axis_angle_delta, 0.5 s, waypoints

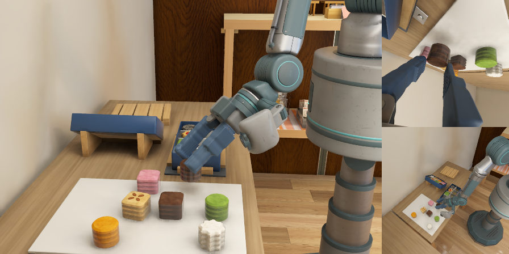R 312 618 78, 51 57 -65, -75 67 0, 42. Base. Camera 39 1263 416, 37 -86 -35, -92 -39 0

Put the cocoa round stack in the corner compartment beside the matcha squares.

position: 4.0 -5.5 3.7; rotation: 0.01 0.00 -1.00 16.4; gripper: 4.2
